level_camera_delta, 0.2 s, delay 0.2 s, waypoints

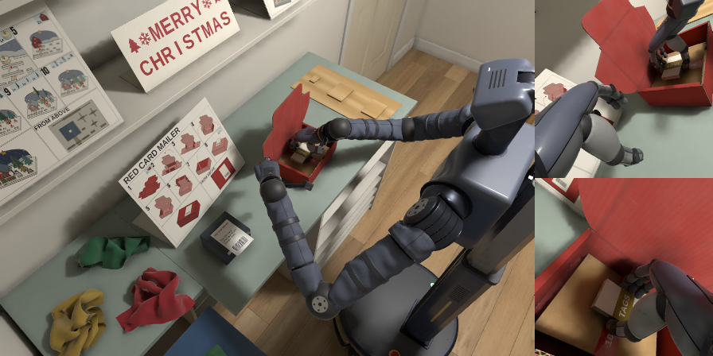R 126 1129 982, -8 100 5, -84 -9 53, 50, tips 16 13 125, 20 78 126, 4 78 125, -12 78 122, -28 73 109. L 13 1043 789, -3 96 29, 11 30 -95, 72, tips 15 -4 125, 24 -91 125, 7 -91 125, -10 -40 66, -21 -39 60. Base. Camera 2033, 0 79 61, 100 0 0

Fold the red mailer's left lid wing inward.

R500475505514495526524t500488500i500514500m500513500r500514500l500520499 L460505520496505501501t500500500i500500500m500500500r500500500l500500500 B500500500
